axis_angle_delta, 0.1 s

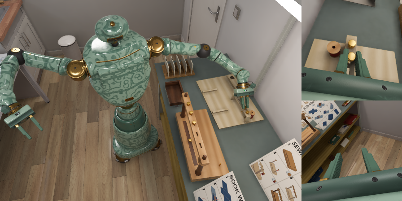R 364 -494 393, 77 36 -53, 42 -91 0, 46. L 507 671 101, 72 -19 -67, -25 -97 0, 17. Base. Camera 995 -154 1173, -58 21 -79, 39 92 -4

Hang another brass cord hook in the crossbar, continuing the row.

right position: 0.0 0.0 0.0
left position: 0.1 0.1 2.0; rotation: 0.96 -0.07 0.28 0.1; gripper: 0.9
base: 0.0 0.0 0.0
